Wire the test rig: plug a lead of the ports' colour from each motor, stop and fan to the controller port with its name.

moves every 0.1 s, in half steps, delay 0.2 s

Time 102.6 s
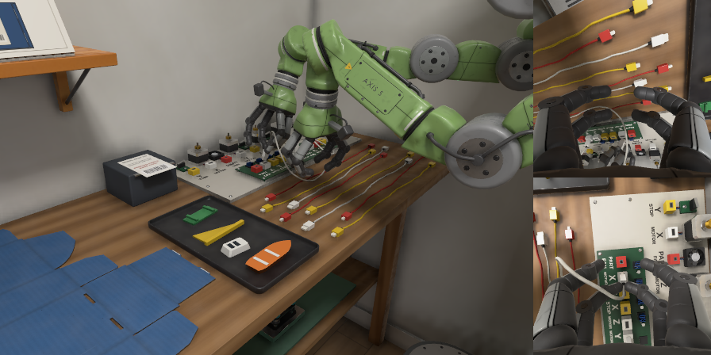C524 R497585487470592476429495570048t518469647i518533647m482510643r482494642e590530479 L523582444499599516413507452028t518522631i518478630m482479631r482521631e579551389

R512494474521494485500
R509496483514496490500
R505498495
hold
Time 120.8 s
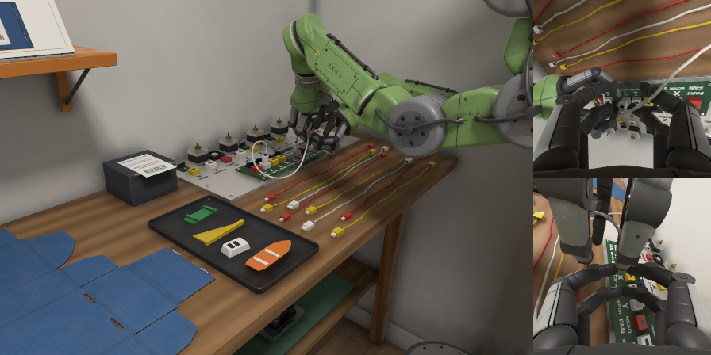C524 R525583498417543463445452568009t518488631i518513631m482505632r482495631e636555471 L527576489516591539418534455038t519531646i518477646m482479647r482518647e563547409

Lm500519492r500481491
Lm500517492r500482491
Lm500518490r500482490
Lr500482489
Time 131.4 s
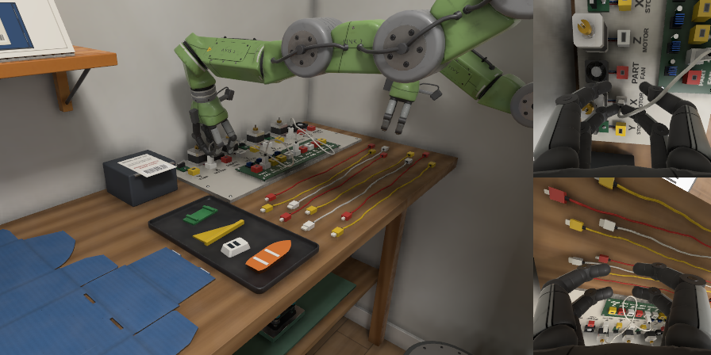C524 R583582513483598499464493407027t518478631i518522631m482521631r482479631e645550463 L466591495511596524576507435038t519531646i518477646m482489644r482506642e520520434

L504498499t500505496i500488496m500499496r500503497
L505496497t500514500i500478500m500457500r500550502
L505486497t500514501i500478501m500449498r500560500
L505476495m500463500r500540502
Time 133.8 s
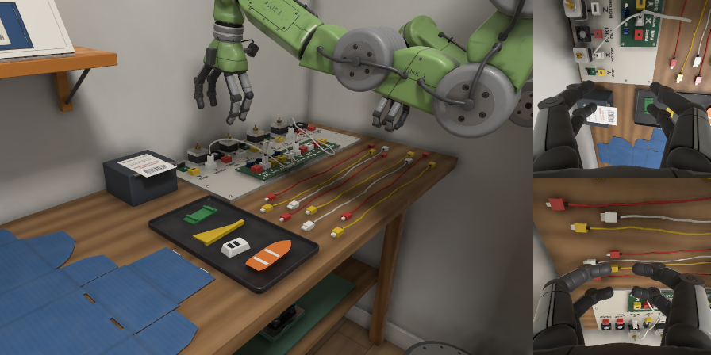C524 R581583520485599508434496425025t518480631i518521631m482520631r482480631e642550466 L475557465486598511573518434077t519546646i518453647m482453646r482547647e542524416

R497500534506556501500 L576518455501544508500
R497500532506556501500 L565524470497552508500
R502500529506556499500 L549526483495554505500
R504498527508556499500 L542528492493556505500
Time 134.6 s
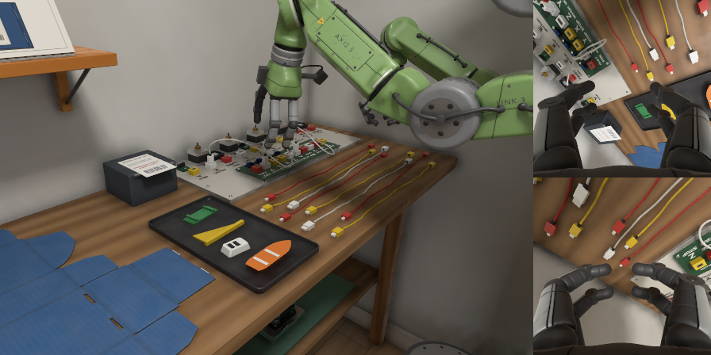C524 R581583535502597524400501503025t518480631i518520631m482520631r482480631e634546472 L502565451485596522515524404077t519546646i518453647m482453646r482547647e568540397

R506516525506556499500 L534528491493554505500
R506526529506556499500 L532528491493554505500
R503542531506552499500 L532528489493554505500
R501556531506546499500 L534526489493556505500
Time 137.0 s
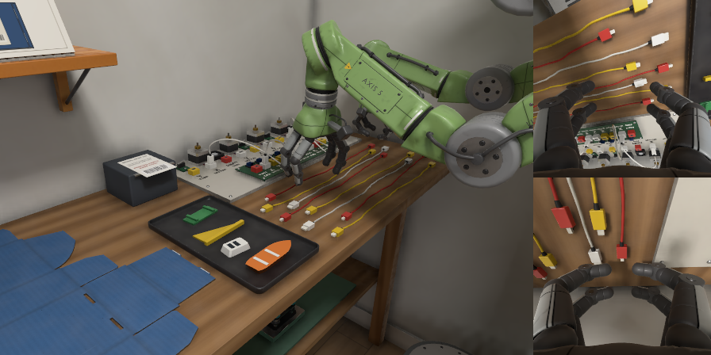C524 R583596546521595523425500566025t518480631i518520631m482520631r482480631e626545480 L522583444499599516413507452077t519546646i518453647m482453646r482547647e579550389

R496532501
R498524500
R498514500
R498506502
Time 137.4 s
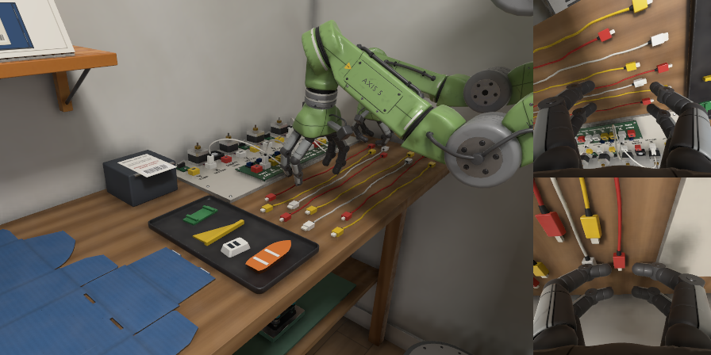C524 R582602546521595523425501566025t518480631i518520631m482520631r482480631e626547480 L522583444499599516413507452077t519546646i518453647m482453646r482547647e579550389

R498506502
R497504504
R500506502
R502510500
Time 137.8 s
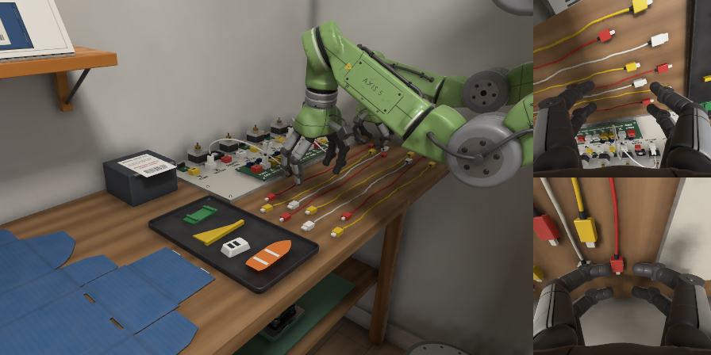C524 R581602547521595523425500566025t518479630i518520631m482520631r482480631e625547481 L523582444499599516413507452077t519546646i518453647m482453646r482547647e579550389

Rt500501500
hold
R502510500502500502500t500502501
hold
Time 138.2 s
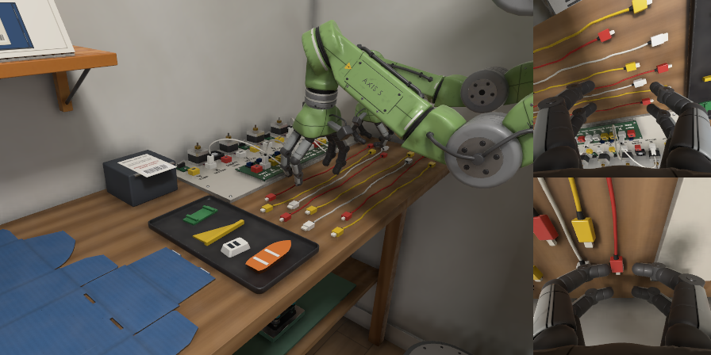C524 R581603547521595522425501566025t518479630i518520631m482520631r482480631e625547482 L523583444499599516413507452077t519546646i518453647m482453646r482547647e579550390

hold
hold
Rt500506500i500496500m500495500r500505500
R504508499i500495500
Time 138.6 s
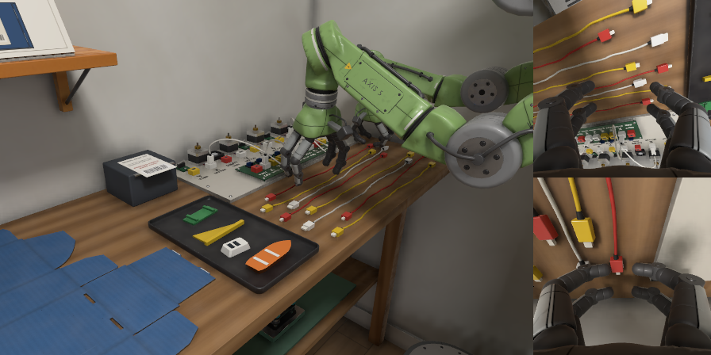C524 R581603547520595522425501566025t518479631i518520631m482520631r482480631e625547482 L523583444499599516413507452077t519546646i518453647m482453646r482547647e579550390

Rt500505500i500495500m500494500r500505500e503520496
Rt500503500i500495500m500494500r500505500e505520495
Rt500502501i500495500m500494500r500505500
Rt500497501i500501500m500494500r500505500
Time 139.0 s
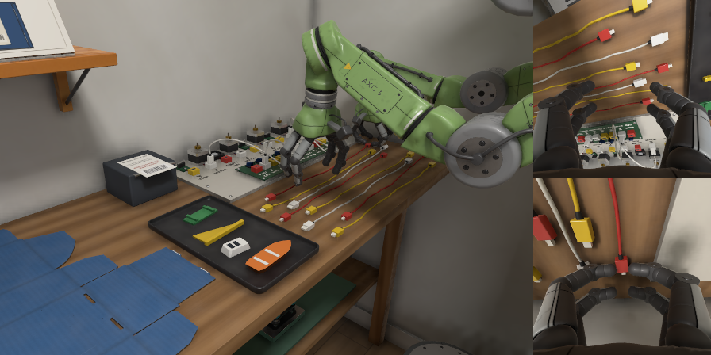C524 R580603547520595522425500566012t518486630i518515630m482514631r482486631e625548482 L522583444499599516413507452077t519546646i518453647m482453646r482547647e579550390

Ri500501500m500494499r500505500
Rm500494500r500505500 Lt500485500i500514500m500517500r500482500
Rr500505500 Lm500516501r500484501
Rt500502499i500498499m500498498r500502498 Lm500515501r500484501
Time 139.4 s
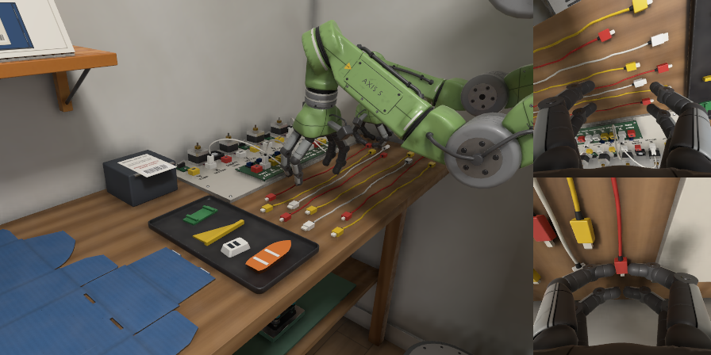C524 R581603547520595523425500566014t518485630i518515630m482507631r482492631e625549481 L523582444499599516413507452071t519543647i518456647m482457646r482543647e579551390

Rt500505498i500493497m500495495r500506495 Lm500514500r500486500
Rt500508497i500490495m500491493r500509493 Lr500486499
Rt500507497i500490495m500491494r500509494
Rt500505499i500492497m500493497r500507497 Lm500503500
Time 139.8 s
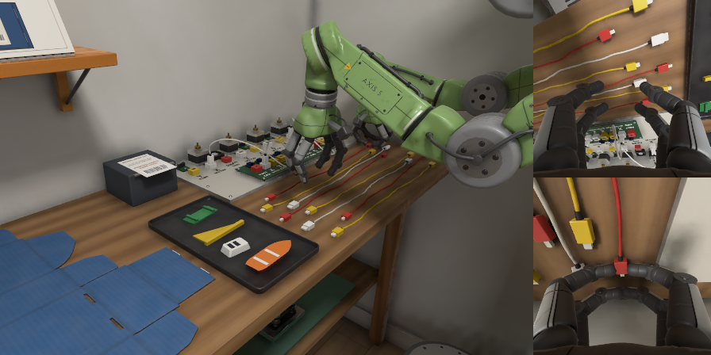C524 R581604547520595523425500566010t518487629i518513630m482505629r482493629e625549481 L522583444499599516413507452049t519532646i518467647m482475647r482523647e579551390

Rt500503500i500495499m500496499r500504499
Ri500495498 Lm500501500
Rt500503498i500494497m500495497r500505497
Rt500504498i500492496m500494496r500507496
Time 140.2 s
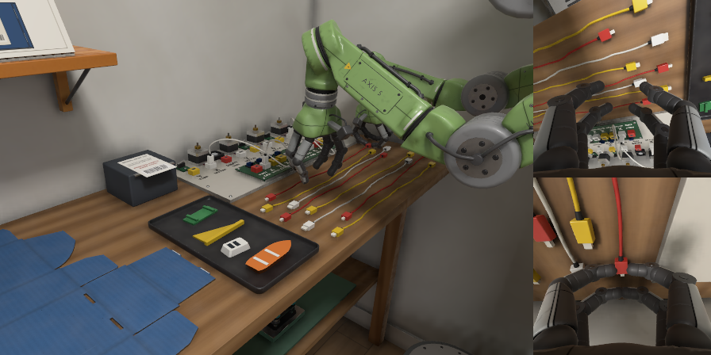C524 R581603547520595523425500566010t518487630i518514630m482505630r482493630e625549481 L523582444499599516413507452049t519532646i518467647m482478647r482518647e579550390

Rt500505497i500491495m500492495r500508495
Rt500504498i500492496m500494496r500506496
Ri500494497m500495497r500505497
R500494500t500502499i500495498m500496498r500504498 L501496504502500500500
R500484500 L502488514505500497500
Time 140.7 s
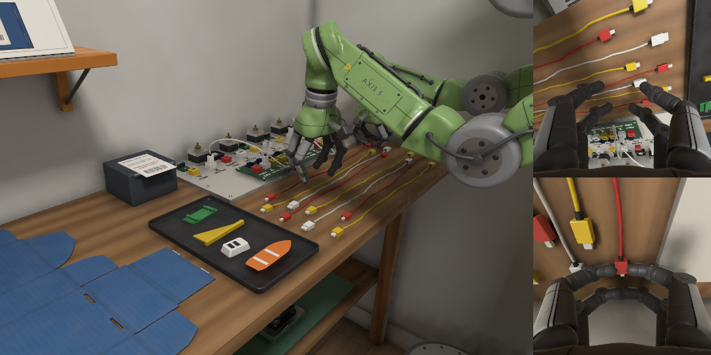C524 R581604547520595523425500566010t518487630i518513630m482505630r482493630e625549481 L522583444499599516413507452049t519532646i518467647m482478647r482518647e579550390

R498462498499500504500t500503499 L502478529507500493500
R495436491497500510500 L502470543512500490500
R490414486491498517500 L500466551514500488500
R485404481488496524500i500494497 L500462551514500488500
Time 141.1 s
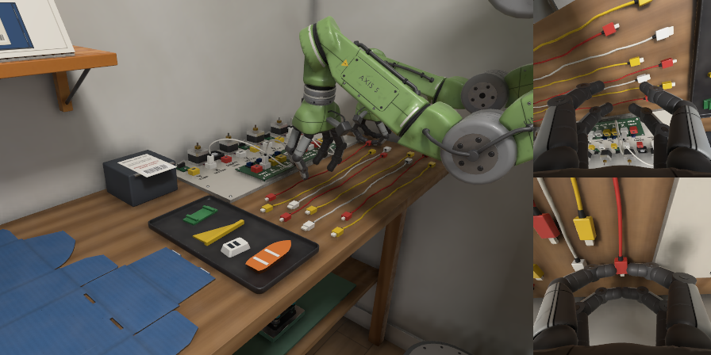C524 R580598547518596523425498566011t518486630i518513630m482505630r482493630e626547481 L523580449502598520413511452049t519532646i518467647m482478647r482518647e576548392

R472412471485496532500t500504498i500493497m500494497r500506497 L500462551514500488500
R458428457482496538500t500505497i500492496m500493496r500507496 L502464551516500488500
R444450443479494543500t500506496i500491495m500492495r500508495 L502464553516500488500
R435472435479492545500i500490495m500491495r500509495 L500464551514502490500
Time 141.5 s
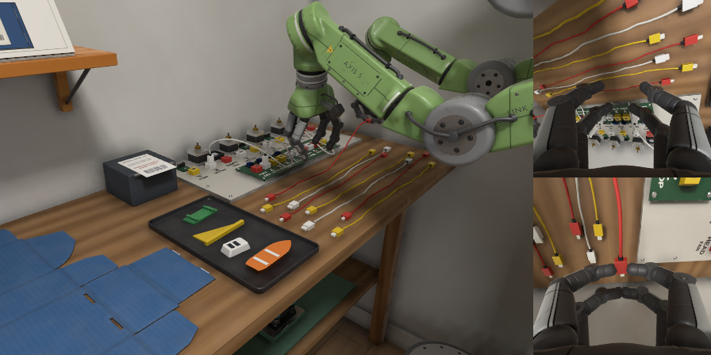C524 R575580542498599515424489564010t518486630i518513630m482505630r482493630e629539480 L523572460511595529415524454049t519532646i518467647m482478647r482518647e570543397

R432490431479492545500t500507496i500489494m500490494r500510494 L500464551514502490500
R430500429479494547500 L500464553516500488500
R428506428479494545500 L502468551516500488500
R428512428479494543500 L503476547514500490500
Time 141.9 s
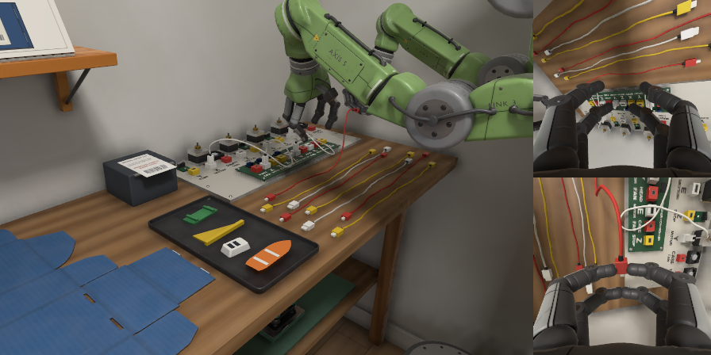C524 R560575529467594501427474563010t518487630i518513630m482505630r482493630e633541475 L523565472519590538417535458049t519532646i518467647m482478647r482518647e564539402

R428516428479494543500 L506490539509500491500
R430522431481494544500 L508506528507500495500
R430524431481494542500 L509516518
R430526429482494540500 L510520512
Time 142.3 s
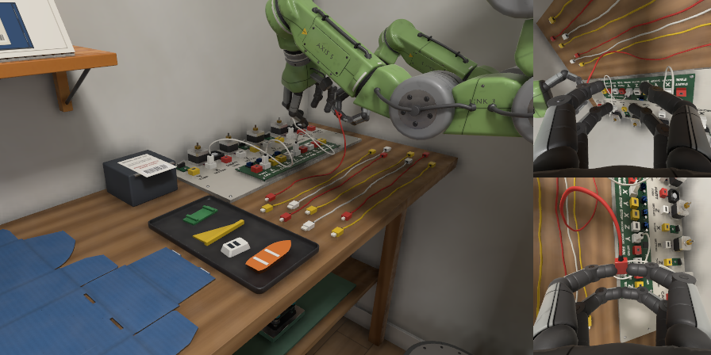C524 R544577514441579486434462565010t518487630i518513630m482505630r482493630e637547471 L524561482526585545420545461049t519532646i518467647m482478647r482518647e561538406

R439524438484496536500 L509518507
R451520450487496530500 L507516505
R468512469493498521500 L506510503
R488506486497500510500
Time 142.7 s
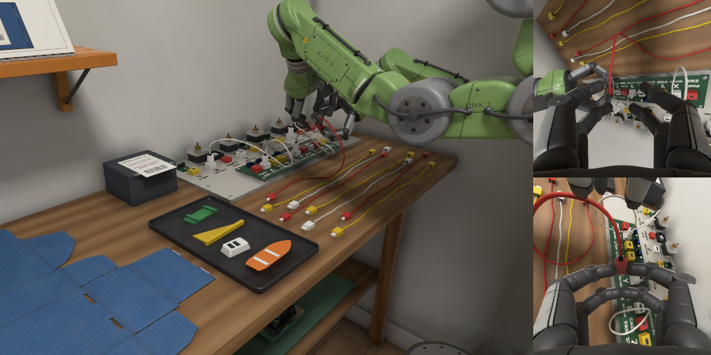C524 R530582500423559476443453567010t518487630i518513630m482505630r482493630e638553468 L526565484526585546420545461049t519532646i518467647m482478647r482518647e562541406

Rt500505498i500490495m500492495r500509495
Rt500503499i500494497m500495497r500505497
Ri500495498m500496498r500504498
R500500498 L500498498
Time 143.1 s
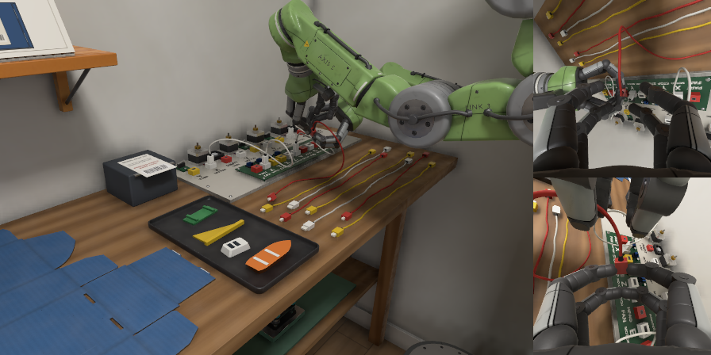C524 R527583498420554474445451568010t518487630i518513630m482505630r482493630e639554467 L526566485526585546420545461049t519532646i518467647m482478647r482518647e562542406

hold
hold
hold
L504508501502500500500
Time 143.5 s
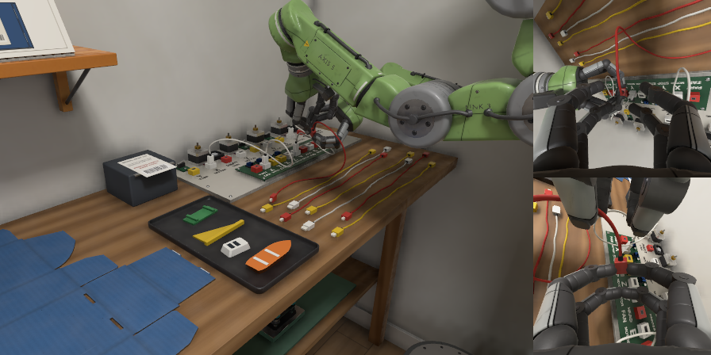C524 R527583498420554474445451568010t518487630i518513630m482505630r482493630e639554468 L526566485526585546420545461049t519532646i518467647m482478647r482518647e562541406

L506516503504500499500
L509526507506500499500
L511532510508500499500
L511532510
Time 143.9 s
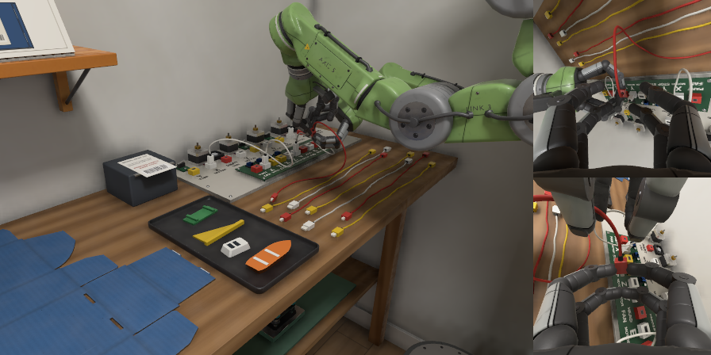C524 R527583498420554474445451568010t518487630i518513630m482505630r482493630e639554468 L527568485526584548420546462049t519532646i518467647m482478647r482518647e563544405

L511526508
L509518507
L507512505
L504506503
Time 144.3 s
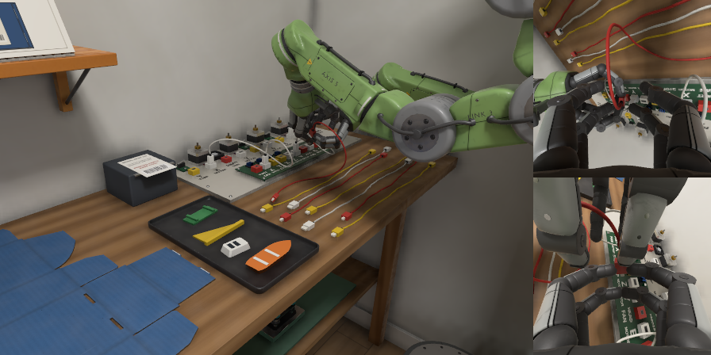C524 R527583498420554474445451568010t518487630i518513630m482505630r482493630e639554468 L529575487526582550420548464049t519532646i518467647m482478647r482518647e564547404

hold
hold
hold
Lm500507500r500493500
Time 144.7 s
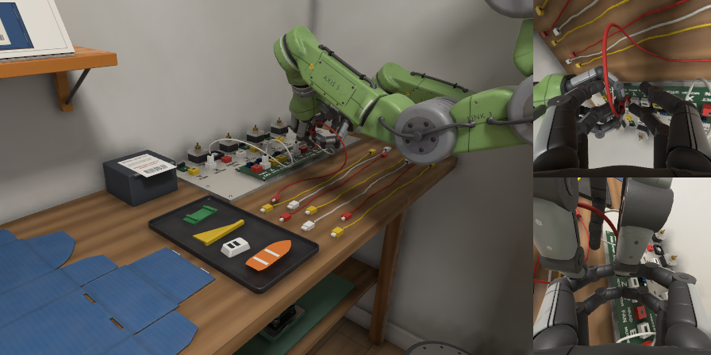C524 R527583498420554474445451568010t518487630i518513630m482505630r482493630e639554468 L529576488526582550420548464049t519532646i518467647m482478647r482518647e564548404

Lm500519493r500481492
Lm500519492r500481492
Lm500518492r500482491
Lm500518490r500482490
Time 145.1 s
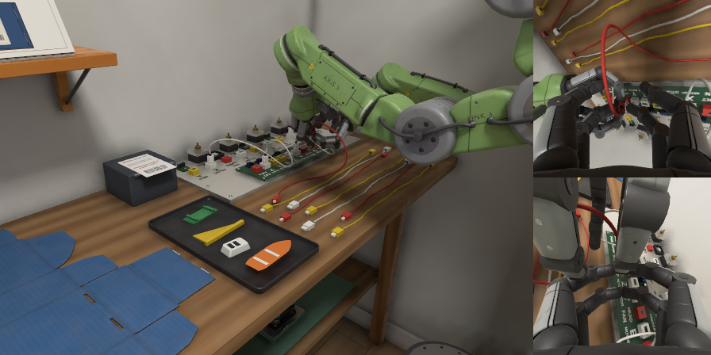C524 R527583498420554474445451568010t518487630i518513630m482505630r482493630e639554468 L529576488526582550420548464049t519532646i518467647m482489644r482508644e564548404

hold
hold
Ri499495498 L502498498m500516491r500484491
Ri499495498 Lr500485492
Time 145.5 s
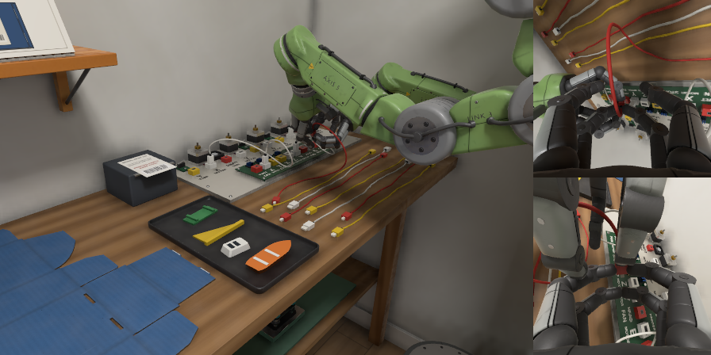C524 R527583498420554474445451568010t518487630i518513630m482505630r482493630e639554467 L529576488526582550420548464049t519532646i518467647m482491643r482507643e564548404

Ri499495498
Ri499495498
hold
Rt500502499i499496498m500497498r500503498
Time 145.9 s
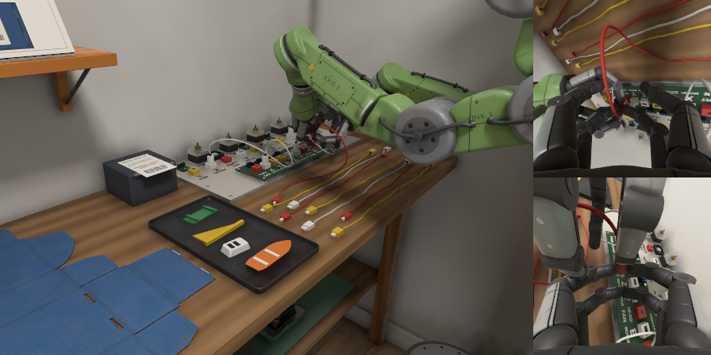C524 R527583498420554474445451568011t518486630i518514630m482506630r482493630e639554467 L529576488526582550420548464049t519532646i518467647m482491643r482507643e564548404

Rt500501500i500499500m500499500r500501500
Rt500499500i500501500m500501500r500499500
Rt500499500i500501500m500501500r500499500
Rt500498500i500502500m500502500r500498500 L502498498502500500500
Rt500497500i500502500m500502500r500498500
Rt500494500i500506500m500507500r500493500
Rt500493500i500507500m500513500r500488500
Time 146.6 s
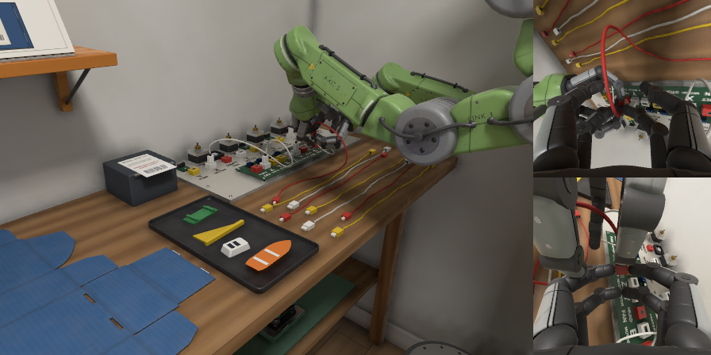C524 R527583498420554474445452568015t518484630i518516631m482508630r482491630e639554468 L529576488526582551420548464049t519532646i518467647m482491643r482507643e565548404

Rt500497500i500505500m500512500
Ri500501500
hold
hold
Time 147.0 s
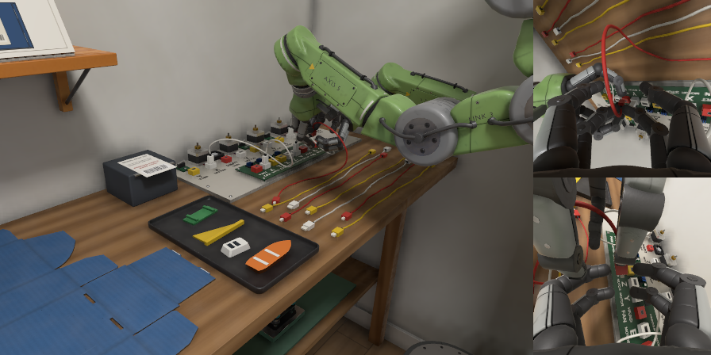C524 R527583498420554474445451568027t518479630i518522631m482520630r482480630e639554468 L529576488526582551420548464049t519532646i518467647m482491643r482507643e565548404

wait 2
R504496499
R514490502
R529482507500498500500
R554478504503490496500
R575480499507480491500 L500498500498498500500
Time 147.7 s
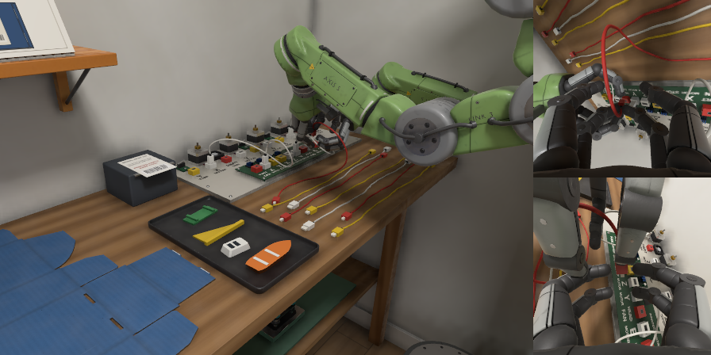C524 R529582498420554474445452568026t518479630i518521631m482521630r482479631e640554467 L529576488526582551420548464049t519532646i518467647m482491643r482507643e565548404

R581494484513468484500 L497490504497490495500
R581512470517456478500 L495480507493478493500
R580522464518450476500 L488468510490464488500
R580522464520450475500 L486460512486456486500
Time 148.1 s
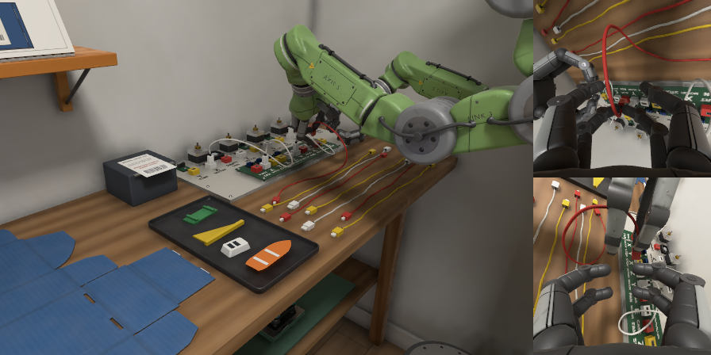C524 R544580496429562465431452555026t518479630i518521631m482521630r482479631e643551465 L529575489525582551423549459049t519532646i518467647m482491643r482507643e564547405

R579520472522450477500 L487458516484452483500
R575518483523448479500 L489462519485450481500
R571514497525450482500e493494505 L494472523485448481500
R566510508526450486500e495496505 L498480526484448483500e492484527
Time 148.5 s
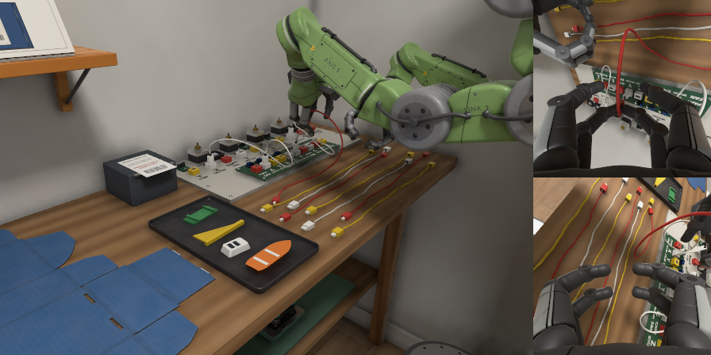C524 R561585490455577455411460520025t518479630i518521631m482521630r482479631e644547464 L525567492518585549446550433049t519532646i518467647m482491643r482507643e562540409

R562508518530450488500 L502486529484448483500e491490531
R557506525530450490500 L505492531484450483500
R552502528531448495500 L509500534485450481500
R544498531531448497500 L511502536484450483500
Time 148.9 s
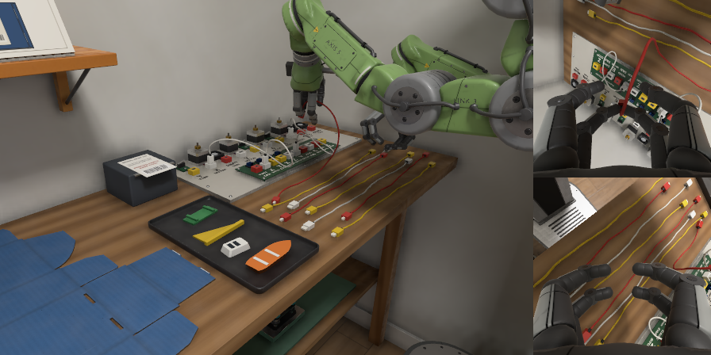C524 R575587492477589461407468480025t518479630i518521631m482521630r482479631e644546464 L525564498512589544481546413049t519532646i518467647m482491643r482507643e561537414

R531496533530450501500 L513504536484448483500
R521492536530452505500 L513504536484448483500
R511488536529452508500 L513506534487450482500
R504486537529452510500e498516502 L513504534487450482500m500517491r500484491
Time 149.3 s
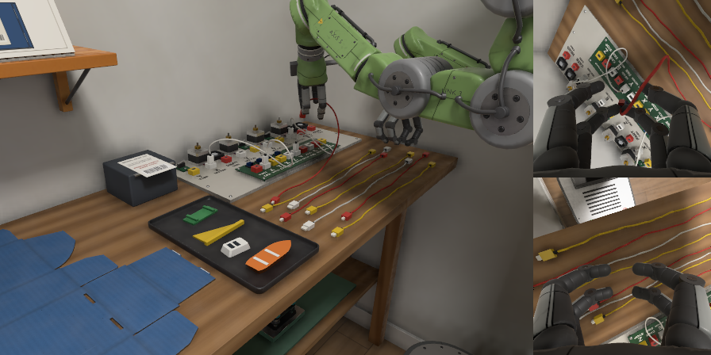C524 R583587499489596473419476447025t518479630i518521631m482521630r482479631e644546464 L527565504509592538515536408049t519532646i518467647m482491643r482507643e560533420

R496484538528452512500e498512502 L511504534484450483500
R494482538526452512500e498510500 L511506536484450483500
R495486532523460512500e498510500 L511514536484448483500
R497490522517472509500e500508498 L511524534486452484500m500517490
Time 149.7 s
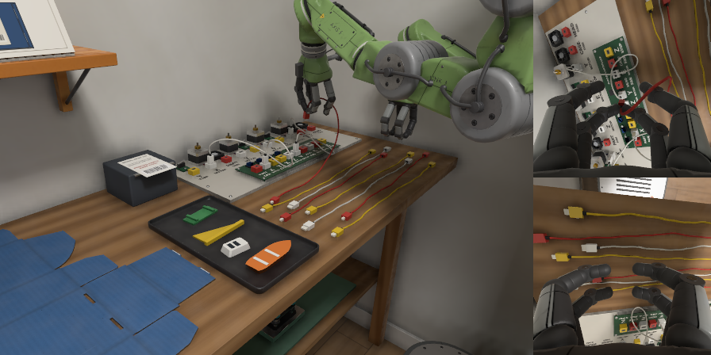C524 R584584508488599491448486416025t518479630i518521631m482521630r482479631e644550464 L529566513509595529556519419049t519532646i518467647m482491643r482507643e559526430

R498494510509486505500e500504498 L509552524490464488500
Re498502502 L504572511495480493500e498510510
L502562502
L500534498502498500500
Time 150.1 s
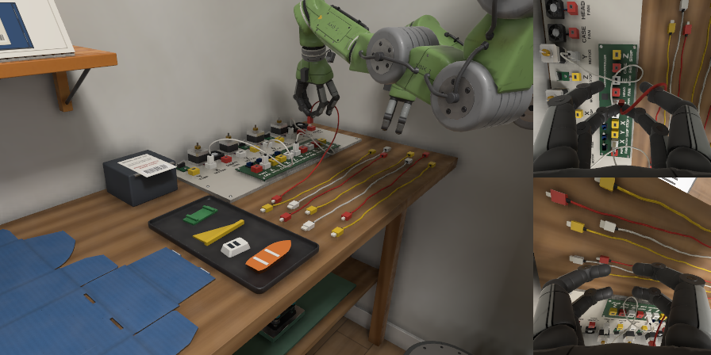C524 R583583513483599499464493407025t518479630i518521631m482521630r482479631e644551464 L531575519511597522579505438048t519532646i518467647m482491643r482507642e558524436

Re500498502 L503516496e500526500
R500498498
L500498498500500500500
hold
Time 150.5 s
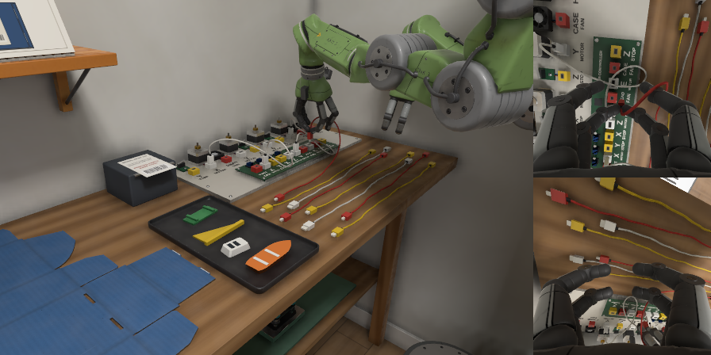C524 R583583513483599499464493407025t518479630i518521631m482521630r482479631e644551464 L531582519511597523580505440048t519532646i518467647m482491643r482507642e558528436

hold
hold
hold
hold
R501498496
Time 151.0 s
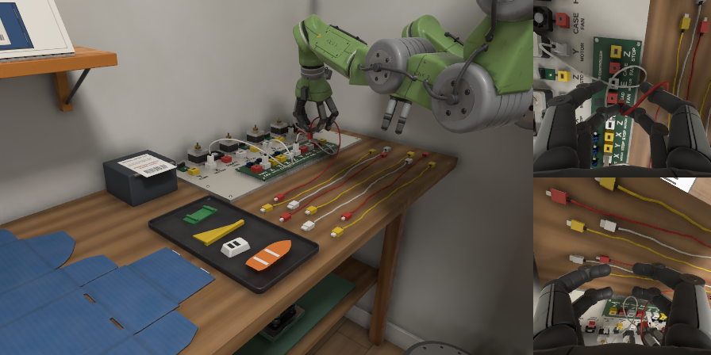C524 R583582513483599499464493407025t518479630i518521631m482521630r482479631e644551464 L531582519511597522580505440048t519532646i518467647m482491643r482507642e558528436

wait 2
R500500498
hold
L498502502
R500498498 L489506506502504502500
L482510511503506505500
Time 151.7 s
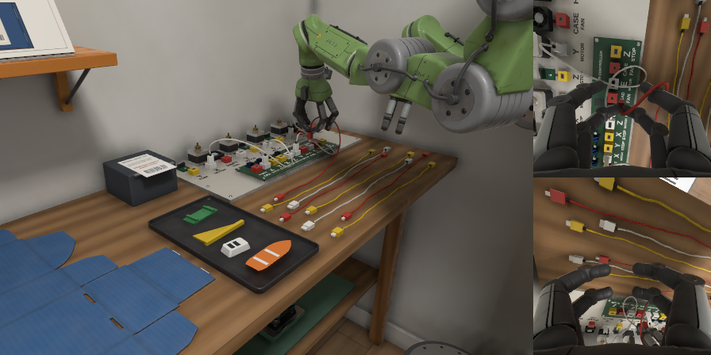C524 R583583513483599499464493407025t518479630i518521631m482521630r482479631e644551464 L531582519511597522580505440048t519532646i518467647m482491643r482507642e558528436

L480514511
L486512510502504502500
L493508503
hold
